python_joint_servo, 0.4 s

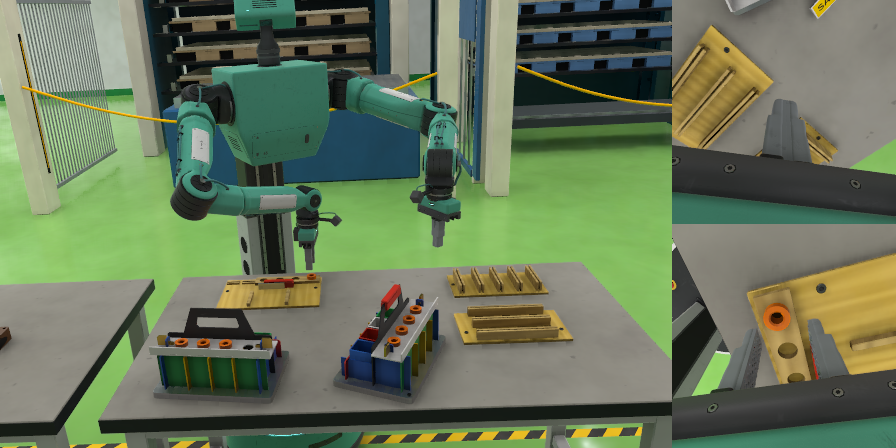R joints 64 23 -110 118 -127 78 48, 339 -40 73, 0 -1 -100, 82 -57 1, 43. L joints 79 20 -85 61 81 -85 -45, 741 136 230, -1 -2 -100, -100 -7 1, 0. Torso joints 838. Base. Camera 1870 -774 815, -83 45 -34, 49 87 -5
right.servo_j([1.116, 0.404, -1.921, 2.066, -2.210, 1.358, 0.843])
right.gripper.move(0.043)
left.servo_j([1.373, 0.347, -1.490, 1.068, 1.417, -1.480, -0.785])
left.gripper.move(0.000)
torso.move(0.838)
base.move(0.000, 0.000, 0.000)

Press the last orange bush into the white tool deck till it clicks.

right.servo_j([1.102, 0.393, -1.926, 2.053, -2.224, 1.353, 0.849])
